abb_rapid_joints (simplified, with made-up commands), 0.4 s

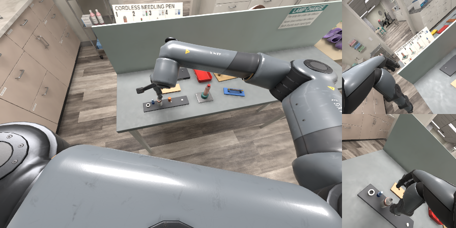R joints 78 30 -71 103 -130 73 -117, 457 136 114, 1 -1 -100, 88 48 1, 32, tips 17 13 124, 26 79 125, 6 44 75, -13 40 67. L joints 83 107 -46 118 95 -88 51, 500 362 451, 0 0 -100, -97 -26 0, 96, tips 17 13 122, 29 -106 123, 6 -107 125, -18 -107 121. Torso joints 676. Base. Head 10 62. Camera 114 12 552, 47 8 -88, 17 -98 0
T_ROB_R: MoveAbsJ [77.6,30.2,-70.5,103.1,-130.5,73.2,-117.3], v10, fine, tool0;
T_ROB_R: g_MoveTo 31.9;
T_ROB_R: Set_thumb [17.0,13.3,123.8];
T_ROB_R: Set_index [26.5,79.3,125.0];
T_ROB_R: Set_middle [5.6,44.0,74.7];
T_ROB_R: Set_ring [-13.1,40.4,66.8];
T_ROB_L: MoveAbsJ [82.8,107.1,-46.4,118.3,94.6,-88.1,50.8], v10, fine, tool0;
T_ROB_L: g_MoveTo 96.0;
T_ROB_L: Set_thumb [16.9,12.7,122.0];
T_ROB_L: Set_index [29.1,-106.0,123.5];
T_ROB_L: Set_middle [5.6,-106.9,124.6];
T_ROB_L: Set_ring [-18.0,-107.0,121.0];
Set_torso [676.2];
Set_base [0.0,0.0,0.0];
Set_head [10.0,61.7];

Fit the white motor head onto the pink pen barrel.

T_ROB_R: MoveAbsJ [77.1,30.1,-71.2,102.8,-131.2,72.5,-117.3], v30, fine, tool0;
T_ROB_R: Set_thumb [17.1,13.6,123.8];
T_ROB_R: Set_index [26.2,79.3,125.0];
T_ROB_R: Set_middle [5.6,44.0,75.0];
T_ROB_R: Set_ring [-13.2,40.5,66.3];
Set_head [10.0,61.6];
